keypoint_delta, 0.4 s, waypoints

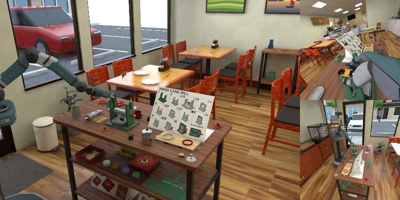R -287 675 1826, 42 57 71, 85 4 -53, 21, tips 15 29 124, 25 64 125, 5 65 124. Base. Camera 878, -1 36 93, 100 2 0

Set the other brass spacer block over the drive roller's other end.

R500513501511501493486500508t502521493i498489497m500489495 B500500500
